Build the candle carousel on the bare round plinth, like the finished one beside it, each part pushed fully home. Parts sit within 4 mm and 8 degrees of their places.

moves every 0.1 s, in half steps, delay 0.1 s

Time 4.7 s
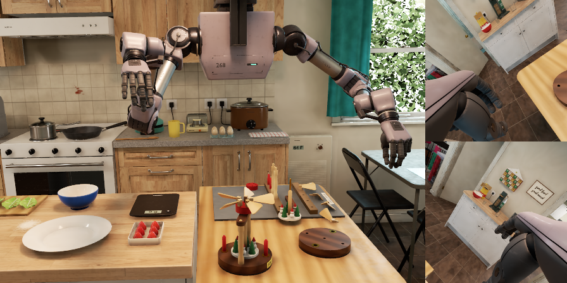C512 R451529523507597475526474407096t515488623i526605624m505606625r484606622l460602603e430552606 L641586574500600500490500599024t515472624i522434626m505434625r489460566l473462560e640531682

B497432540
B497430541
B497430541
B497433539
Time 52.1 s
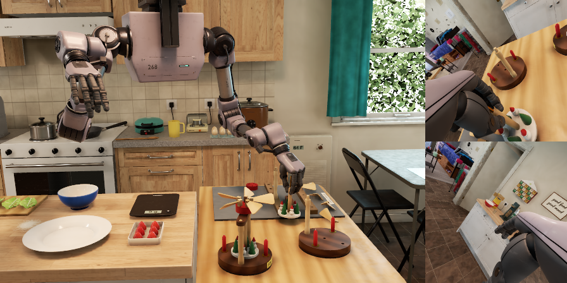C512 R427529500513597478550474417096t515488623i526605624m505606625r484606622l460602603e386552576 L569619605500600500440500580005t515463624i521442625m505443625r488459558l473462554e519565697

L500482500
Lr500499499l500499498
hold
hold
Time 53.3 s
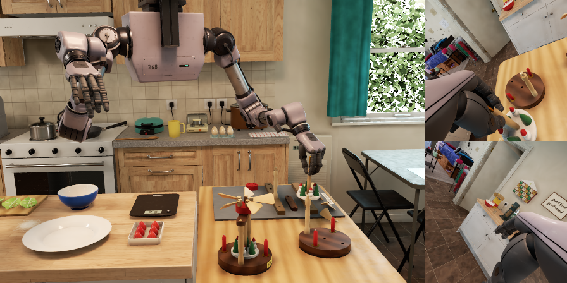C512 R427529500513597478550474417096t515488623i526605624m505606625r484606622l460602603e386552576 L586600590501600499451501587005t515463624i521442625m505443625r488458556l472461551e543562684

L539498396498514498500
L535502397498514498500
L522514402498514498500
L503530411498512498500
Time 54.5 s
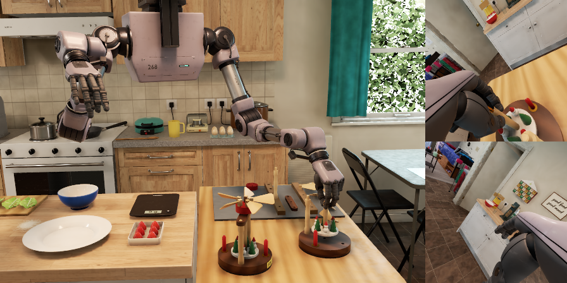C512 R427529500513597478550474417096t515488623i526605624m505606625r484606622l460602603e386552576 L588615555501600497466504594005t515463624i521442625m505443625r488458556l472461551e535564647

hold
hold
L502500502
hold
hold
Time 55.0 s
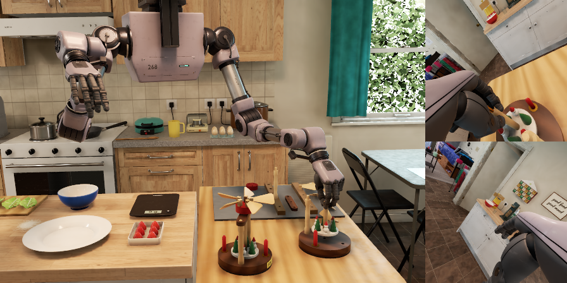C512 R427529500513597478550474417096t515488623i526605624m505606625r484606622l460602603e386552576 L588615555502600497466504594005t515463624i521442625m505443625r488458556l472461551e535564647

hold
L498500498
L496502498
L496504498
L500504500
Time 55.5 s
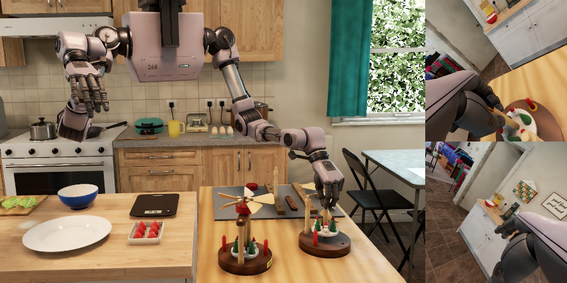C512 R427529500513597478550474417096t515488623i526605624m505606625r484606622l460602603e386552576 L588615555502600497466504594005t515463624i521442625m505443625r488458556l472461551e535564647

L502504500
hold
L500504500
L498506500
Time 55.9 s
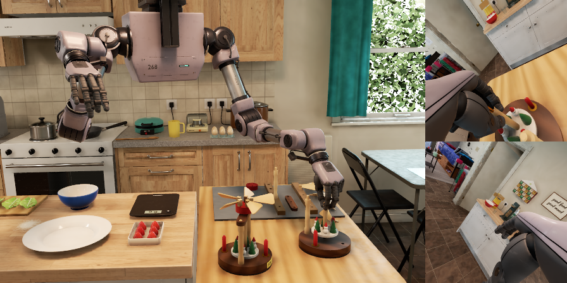C512 R427529500513597478550474417096t515488623i526605624m505606625r484606622l460602603e386552576 L588616555502600497466504594005t515463624i521442625m505443625r488458556l472461551e535564647

L498508500
L500508500
hold
hold
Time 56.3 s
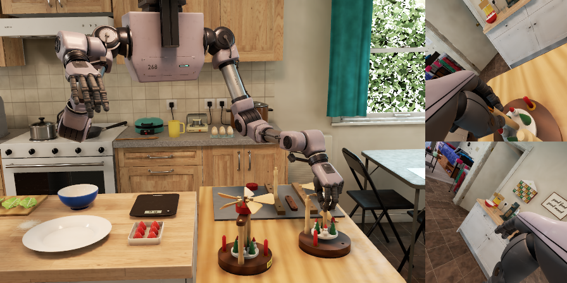C512 R427529500513597478550474417096t515488623i526605624m505606625r484606622l460602603e386552576 L588618555502600497466504594005t515463624i521442625m505443625r488458556l472461551e535564646

hold
L500504500
L500508500
L500510500500502502500t503485494r500499500l500499500
L500512500
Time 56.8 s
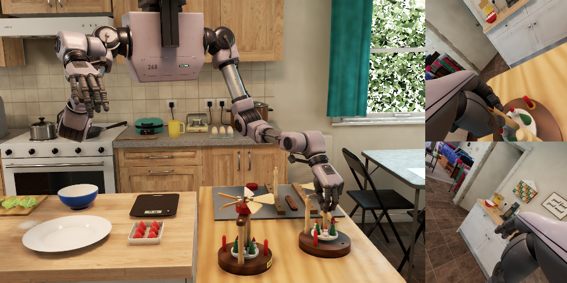C512 R427529500513597478550474417096t515488623i526605624m505606625r484606622l460602603e386552576 L588619555501600497466504594005t515463624i521442625m505443625r488458556l472461551e535564646

L502510502
L500510502
L500506502
hold
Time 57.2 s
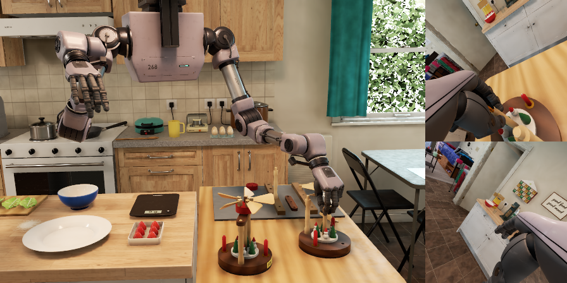C512 R427529500513597478550474417096t515488623i526605624m505606625r484606622l460602603e386552576 L588621555501600497467503594005t516463624i521442626m505443625r488457556l472460551e535563646

hold
L500502500t501492497i500505498m500504498
Lt500500501i500501500m500501500
Lt500501500i500499500m500499500
Li500499500
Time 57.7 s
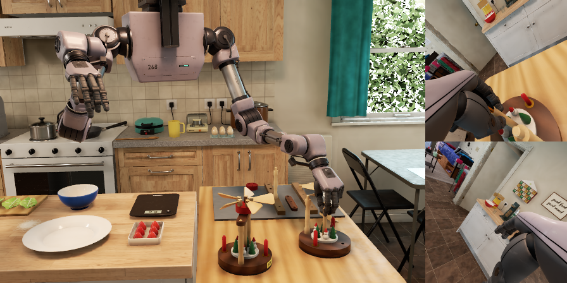C512 R427529500513597478550474417096t515488623i526605624m505606625r484606622l460602603e386552576 L588621555501600497467503594008t516465625i521441626m505443625r488457556l472460551e535563646

Lt500500499i500499500m500498500
Li500499500
Lt500504500i501495500m500494500
Lt500509500i501492500m500491500r500502504l500501504
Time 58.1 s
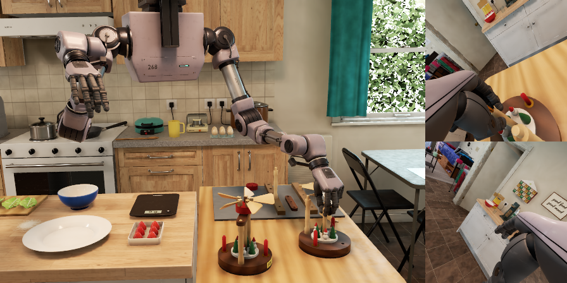C512 R427529500513597478550474417096t515488623i526605624m505606625r484606622l460602603e386552576 L588621555501600497467503594012t516466624i522438626m505440625r488457556l472460551e535563646

Lt499508500m500493500r500501505l501503505
Li500497499r500501505l501502506
Lr500501505l500501504
Lr500501505l500500503
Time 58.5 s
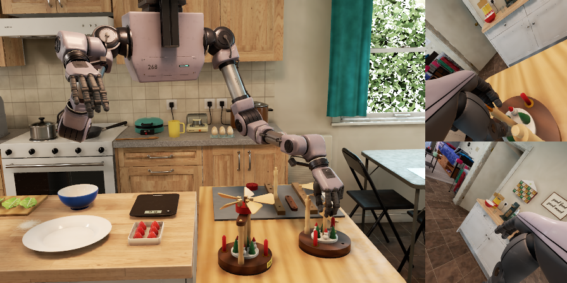C512 R427529500513597478550474417096t515488623i526605624m505606625r484606622l460602603e386552576 L588621555501600497467503594026t515474624i522433625m505433625r489459562l473462558e535563646

L500494500r500501504
L500484500i500500501l500500501
L500470500
L500456502
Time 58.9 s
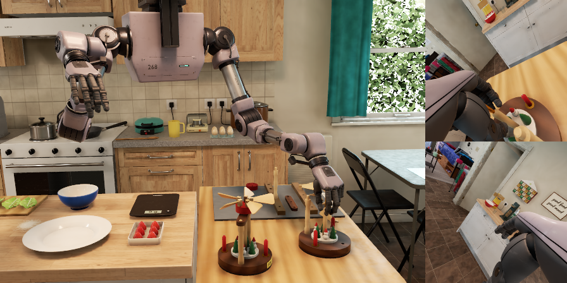C512 R427529500513597478550474417096t515488623i526605624m505606625r484606622l460602603e386552576 L588618555501600497467503594026t515474624i522432626m505433625r489460566l473462559e535564647

L500448502
L500442502
L498442502
L498442502
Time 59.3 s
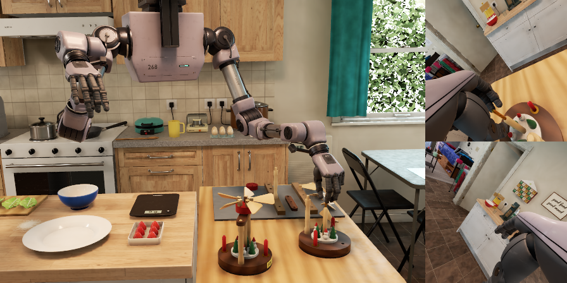C512 R427529500513597478550474417096t515488623i526605624m505606625r484606622l460602603e386552576 L588606556501600496467504594026t515474624i522432626m505433625r489460566l473462559e537564648

L494458523500492502500
L485482559500476502500
L476504592502466502500m500499501
L472508601502462500500
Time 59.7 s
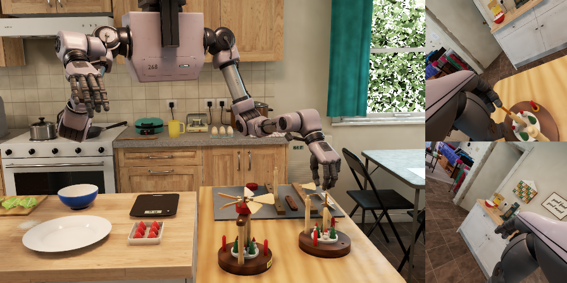C512 R427529500513597478550474417096t515488623i526605624m505606625r484606622l460602603e386552576 L585601566500600497454503589026t515474624i522432626m505432625r489460566l473462559e534566659

L474506601502462500500
L472508601502460502500
L473510603502460502500
L473508603502462502500
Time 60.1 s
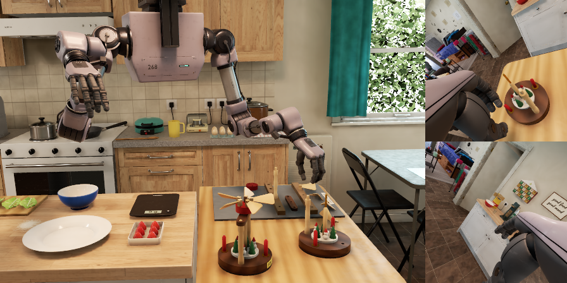C512 R427529500513597478550474417096t515488623i526605624m505606625r484606622l460602603e386552576 L579602587501600498431502572027t515474624i522432626m505432626r489460566l473462559e526568678

L472508601502462500500
L474508601502460500500
L474508599502462502500
L475508603502462502500
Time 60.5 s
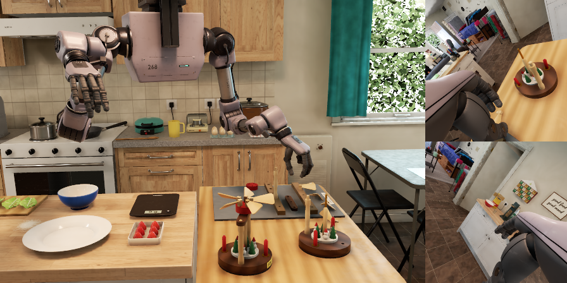C512 R427529500513597478550474417096t515488623i526605624m505606625r484606622l460602603e386552576 L574604608501600499414501551027t515474624i522432626m505432626r489460566l473462559e518566696

L474508601500462502500
L472508599500462502500
L474506599502462502500
L474506599502462502500
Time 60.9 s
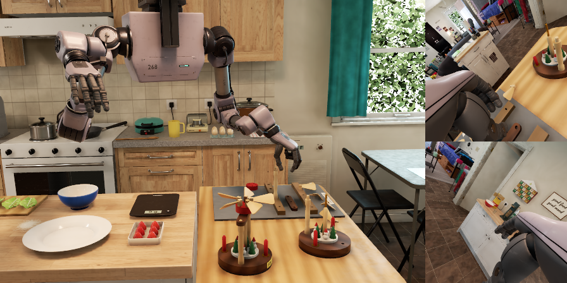C512 R427529500513597478550474417096t515488623i526605624m505606625r484606622l460602603e386552576 L568605629500600499403500525027t515474624i522432626m505432626r489460566l473462559e511559711

L475508603502460502500
L474508599502462500500
L480506576500470500500
L489504539
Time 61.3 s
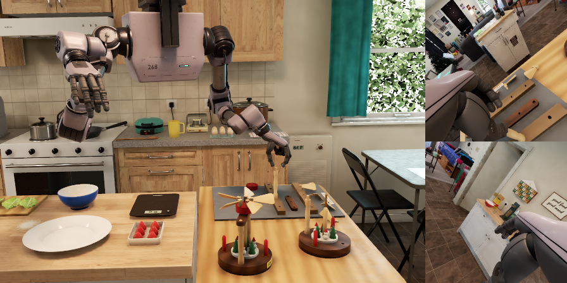C512 R427529501513597478550474417096t515488623i526605624m505606625r484606622l460602603e386552576 L563606649500600499400500499027t515474624i522432626m505432626r489460566l473462559e506550724

hold
hold
hold
hold
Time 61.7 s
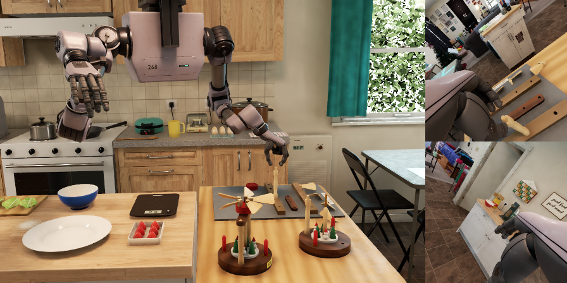C512 R427529500513597478550474417096t515488623i526605624m505606625r484606622l460602603e386552576 L563606650500600499400500498027t515474624i522432626m505432626r489460566l473462559e506549725

L498522498502498500500
L498542498
L498556498502500500500
L502558500
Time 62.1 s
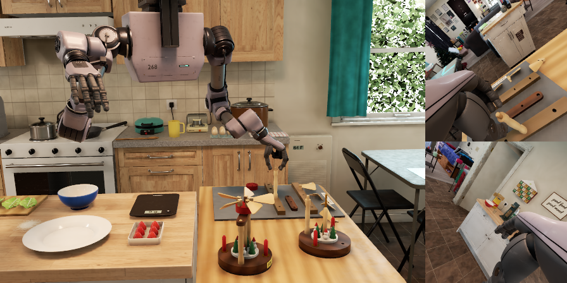C512 R427529500513597478550474417096t515488623i526605624m505606625r484606622l460602603e386552576 L563614650500600500400500497027t515474624i522432626m505432626r489460566l473462559e503552722

L500554500
L500546500i500503500m500503500
L500534500t500496501i499506500m500506500
L500522500i499506499m500506499
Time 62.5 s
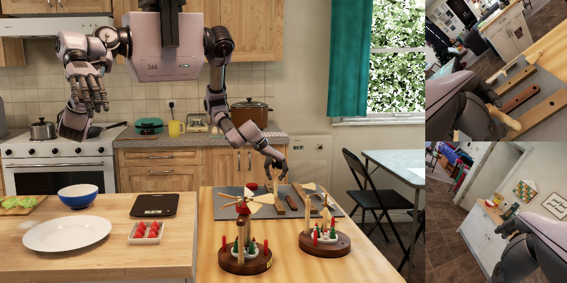C512 R427529500513597478550474417096t515488623i526605624m505606625r484606622l460602603e386552576 L563623650500600501400500497023t515473624i522435626m505435626r489460566l473462559e502554719

L500510502t500496500i499507499m500507499
Lt500495500i499505500m500506500
L500500500t500495500i500504500m500505500
Lt500495500i500504500m500505500
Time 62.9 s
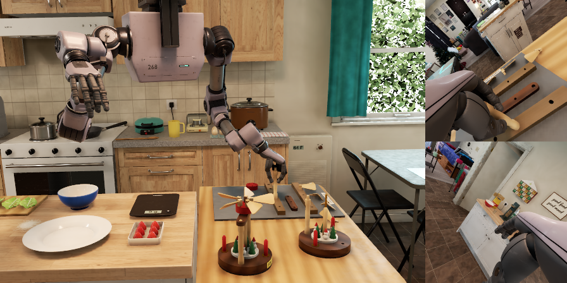C512 R427529500513597478550474417096t515488623i526605624m505606625r484606622l460602603e386552576 L563625650500600501400500497010t515467625i521442625m505442626r489460566l473462559e502554719

Lt500499500i500505500m500506500
Lt500495498i500502499m500502499
L500496500t501487496i500504498m500504497r500500498l500500498
L500488500t502479493i500506497m500506496r500500497
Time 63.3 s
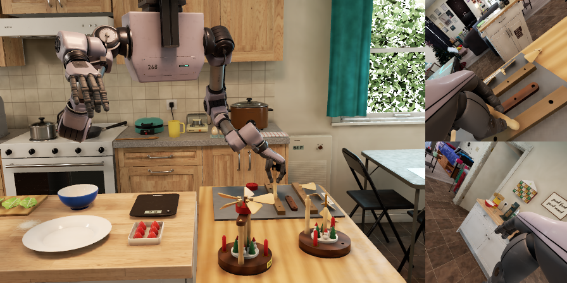C512 R427529500513597478550474417096t515488623i526605624m505606625r484606622l460602603e386552576 L563624650500600501400500497007t515466624i521444625m505444626r489460566l473462559e502554719

L500482500i499508497m500508496r500500497l500500497
L500478500i499509496m500509495r500500497
L500472500m500510495r500500497l500500498
L500472500r500500497l500500498
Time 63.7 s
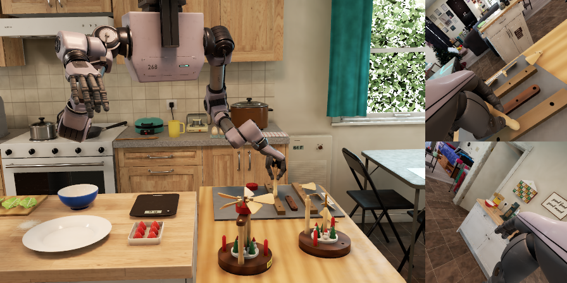C512 R427529500513597478550474417096t515488623i526605624m505606625r484606622l460602603e386552576 L563620650500600501400500497006t515465624i521444625m505444625r489460561l473462556e502553721

L500482500i499509497r500500497l500500498
hold
Lr500499497l500499498
hold
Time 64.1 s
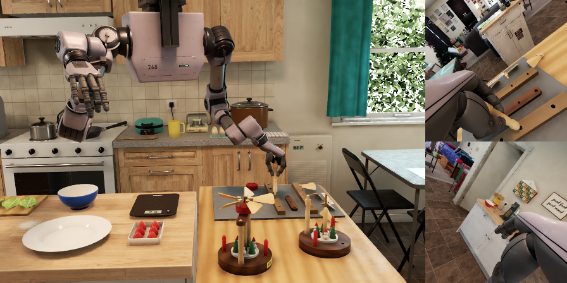C512 R427529500513597478550474417096t515488623i526605624m505606625r484606622l460602603e386552576 L563618650500600501400500497006t515465624i521444625m505444625r488459558l473462553e502552721

L502492498
L507458483r500499499l500499499
L513426463500504500500
L523434436500512500500
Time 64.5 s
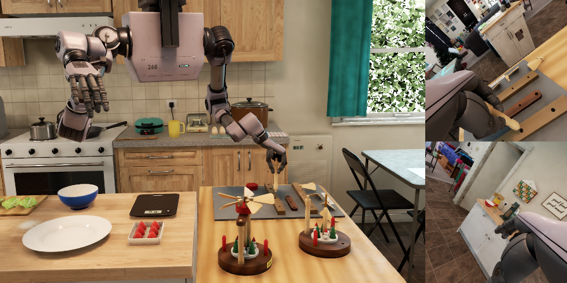C512 R427529500513597478550474417096t515488623i526605624m505606625r484606622l460602603e386552576 L564610646500600500400500498006t515465624i521444625m505444625r488458556l472461552e505553720

L531460413500520500500
L536482399500528500500
L535494397500530500500
L537500394500532500500
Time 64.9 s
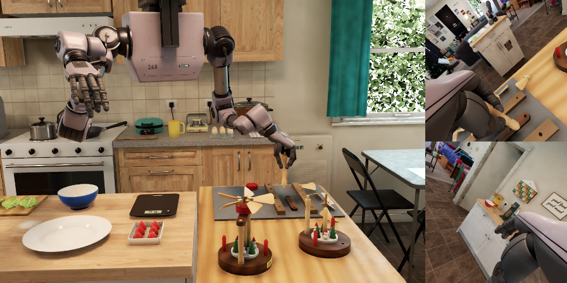C512 R427529501513597478550474417096t515488623i526605624m505606625r484606622l460602603e386552576 L571604627500600501401500516006t515465624i521444625m505444625r488458556l472461552e512562705

L537500394500530500500
L537498396500530498500r500499500l500499499
L535498397500530498500
L535500397500530500500
